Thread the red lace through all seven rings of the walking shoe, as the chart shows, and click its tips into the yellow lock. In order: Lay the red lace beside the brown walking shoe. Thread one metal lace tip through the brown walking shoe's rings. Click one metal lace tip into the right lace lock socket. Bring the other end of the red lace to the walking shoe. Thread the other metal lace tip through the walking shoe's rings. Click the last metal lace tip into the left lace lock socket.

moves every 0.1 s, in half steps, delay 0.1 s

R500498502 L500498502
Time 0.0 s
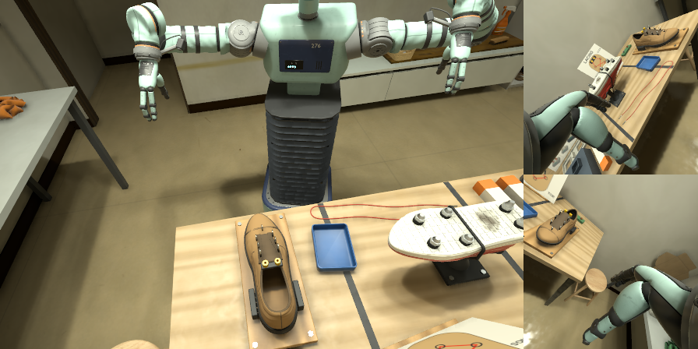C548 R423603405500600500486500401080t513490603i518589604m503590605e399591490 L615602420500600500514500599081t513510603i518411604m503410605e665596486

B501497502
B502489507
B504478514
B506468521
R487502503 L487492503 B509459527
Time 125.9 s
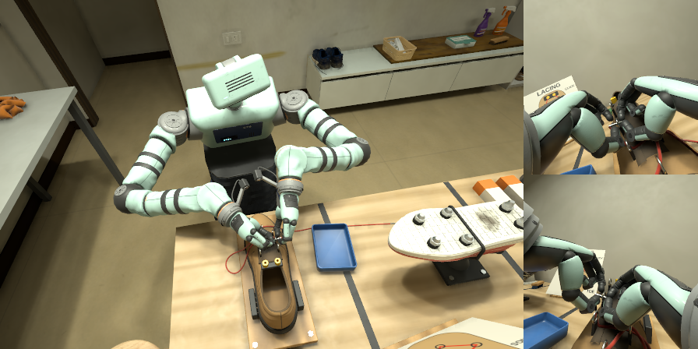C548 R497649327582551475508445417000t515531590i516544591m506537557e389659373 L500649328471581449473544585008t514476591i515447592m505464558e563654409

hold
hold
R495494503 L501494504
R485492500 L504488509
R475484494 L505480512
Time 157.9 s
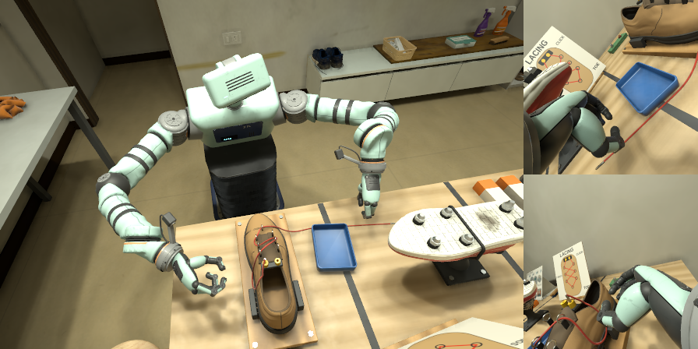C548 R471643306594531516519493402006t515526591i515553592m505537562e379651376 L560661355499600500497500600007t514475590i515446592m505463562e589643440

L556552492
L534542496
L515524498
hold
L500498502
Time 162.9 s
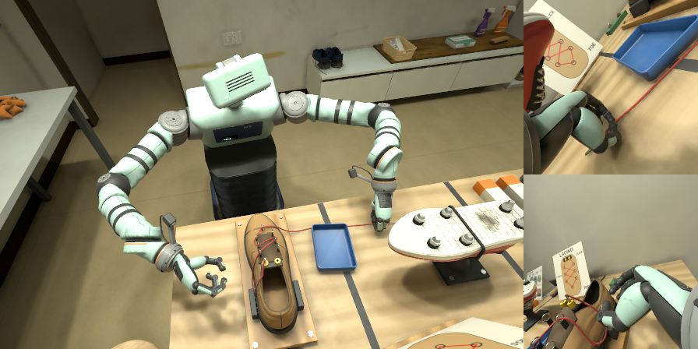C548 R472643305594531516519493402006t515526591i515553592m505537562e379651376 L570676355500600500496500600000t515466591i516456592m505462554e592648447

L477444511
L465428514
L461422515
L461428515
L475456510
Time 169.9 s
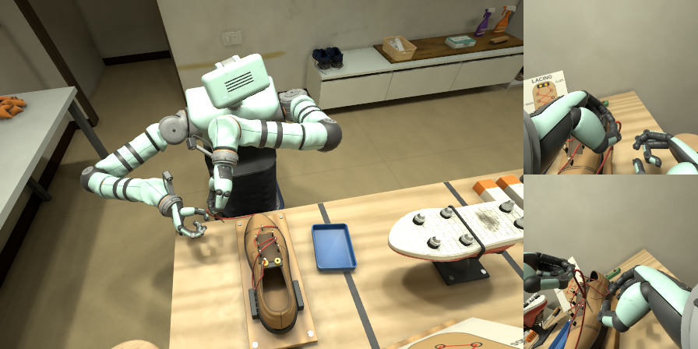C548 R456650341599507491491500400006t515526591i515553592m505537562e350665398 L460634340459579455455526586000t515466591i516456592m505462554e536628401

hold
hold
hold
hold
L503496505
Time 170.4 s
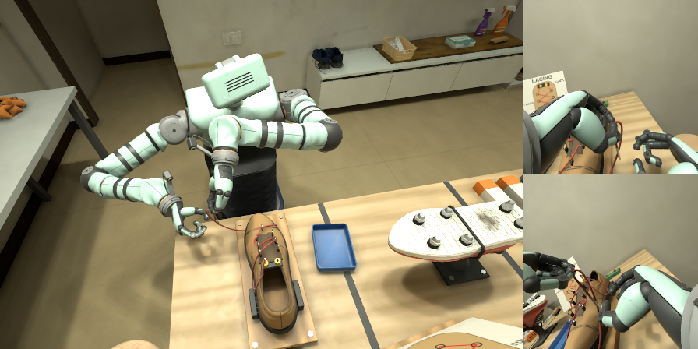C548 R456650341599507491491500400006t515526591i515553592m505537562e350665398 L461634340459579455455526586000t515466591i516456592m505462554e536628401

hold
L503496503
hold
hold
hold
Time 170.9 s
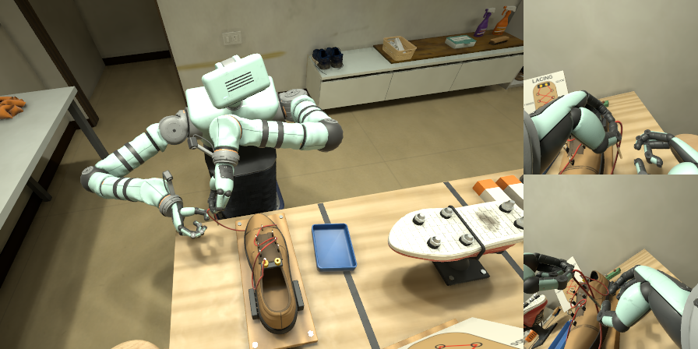C548 R456650341599507491491500400006t515526591i515553592m505537562e350665398 L461634340459579455455526586000t515466591i516456592m505462554e537628401

hold
hold
hold
hold
hold
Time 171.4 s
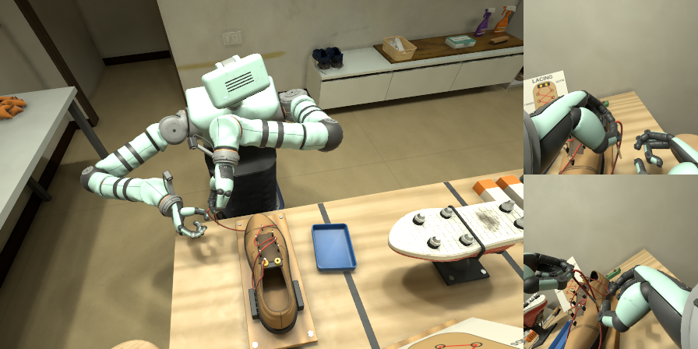C548 R456650341599507491491500400006t515526591i515553592m505537562e350665398 L461634340459579455455526586000t515466591i516456592m505462554e537628401

hold
hold
hold
hold
hold
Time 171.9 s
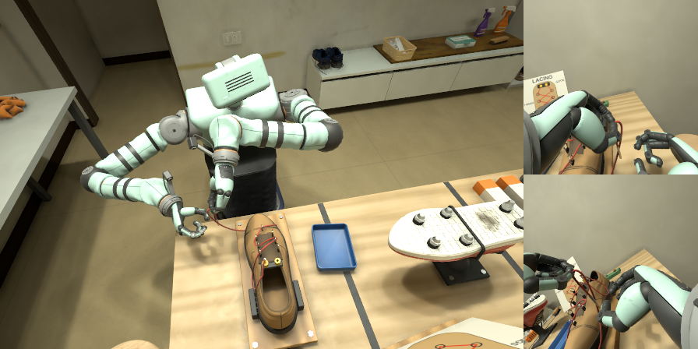C548 R456650341599507491491500400006t515526591i515553592m505537562e350665398 L461634340459579455455526586000t515466591i516456592m505462554e537628401

hold
hold
hold
hold
hold
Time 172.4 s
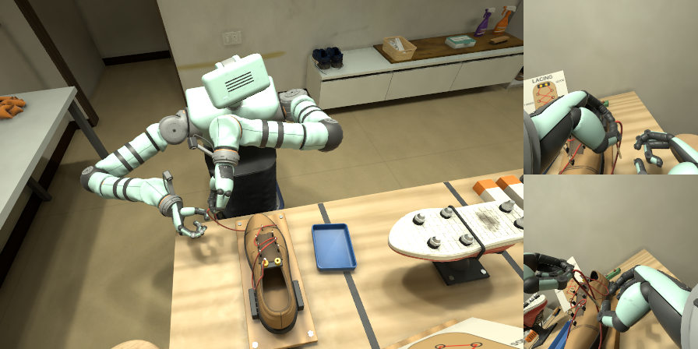C548 R456650341599507491491500400006t515526591i515553592m505537562e350665398 L461634340459579455455526586000t515466591i516456592m505462554e537628401

hold
hold
hold
hold
hold
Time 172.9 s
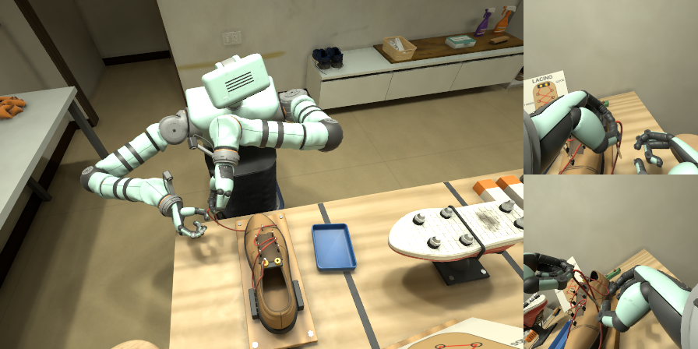C548 R456650341599507491491500400006t515526591i515553592m505537562e350665398 L461634340459579455455526586000t515466591i516456592m505462554e537628401

hold
hold
hold
hold
hold
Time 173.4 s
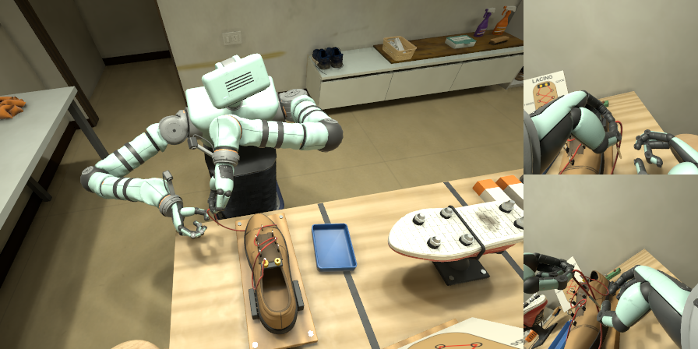C548 R456650341599507491491500400006t515526591i515553592m505537562e350665398 L461634340459579455455526586000t515466591i516456592m505462554e537628401

hold
hold
hold
hold
hold
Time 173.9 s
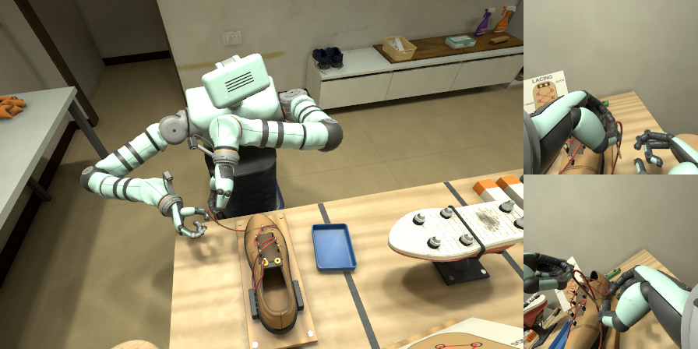C548 R456650341599507491491500400006t515526591i515553592m505537562e350665398 L461634340459579455455526586000t515466591i516456592m505462554e537628401

hold
hold
hold
hold
hold
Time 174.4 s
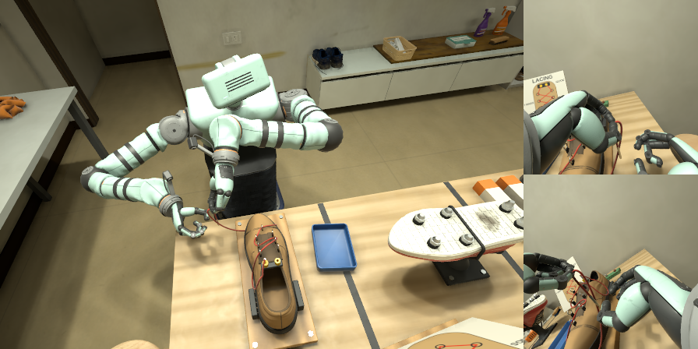C548 R456650341599507491491500400006t515526591i515553592m505537562e350665398 L461634340459579455455526586000t515466591i516456592m505462554e537628401

hold
hold
hold
hold
hold
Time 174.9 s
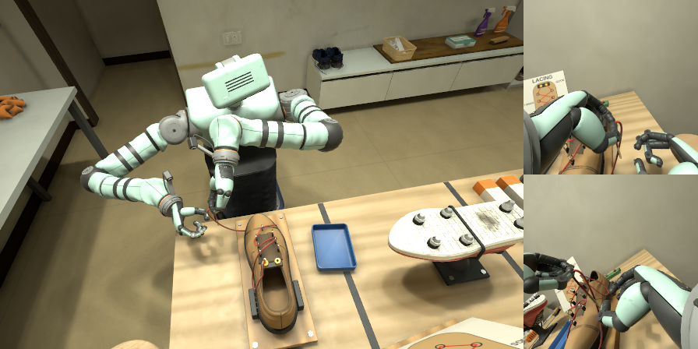C548 R456650341599507491491500400006t515526591i515553592m505537562e350665398 L461634340459579455455526586000t515466591i516456592m505462554e537628401

hold
hold
hold
hold
hold
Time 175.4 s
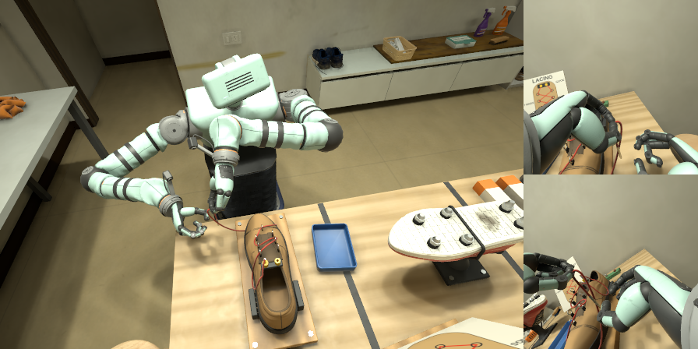C548 R456650341599507491491500400006t515526591i515553592m505537562e350665398 L461634340459579455455526586000t515466591i516456592m505462554e537628401

hold
hold
hold
hold
hold
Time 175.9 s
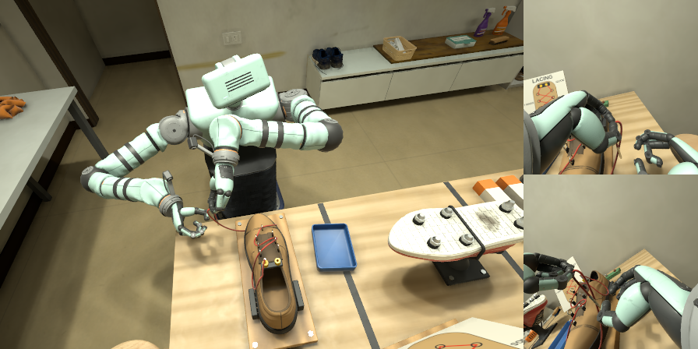C548 R456650341599507491491500400006t515526591i515553592m505537562e350665398 L461634340459579455455526586000t515466591i516456592m505462554e537628401

hold
hold
hold
hold
hold
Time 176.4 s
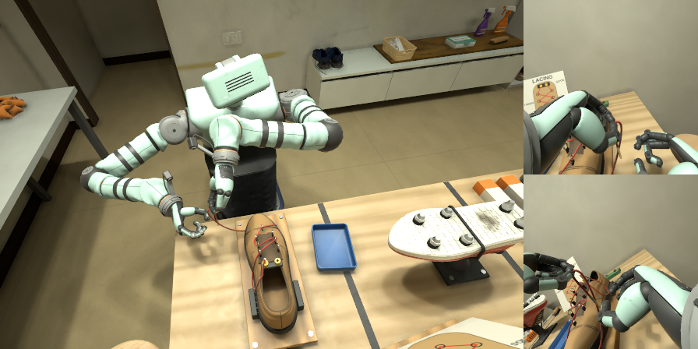C548 R456650341599507491491500400006t515526591i515553592m505537562e350665398 L461634340459579455455526586000t515466591i516456592m505462554e537628401

hold
hold
hold
hold
hold
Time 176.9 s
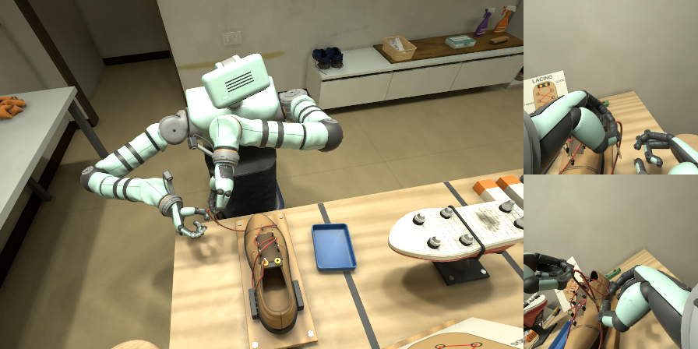C548 R456650341599507491491500400006t515526591i515553592m505537562e350665398 L461634340459579455455526586000t515466591i516456592m505462554e537628401

hold
hold
hold
hold
hold
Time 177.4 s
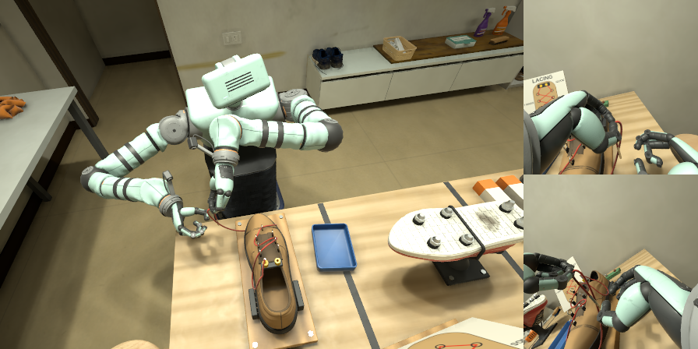C548 R456650341599507491491500400006t515526591i515553592m505537562e350665398 L461634340459579455455526586000t515466591i516456592m505462554e537628401

hold
hold
hold
hold
hold
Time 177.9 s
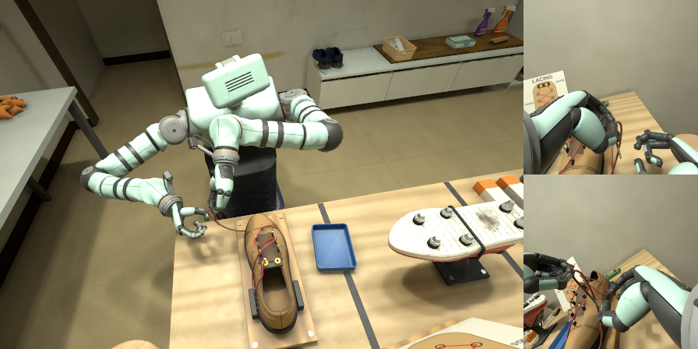C548 R456650341599507491491500400006t515526591i515553592m505537562e350665398 L461634340459579455455526586000t515466591i516456592m505462554e537628401

hold
hold
R515500504504500501500
R530504504506500501500
R530502504504500501500
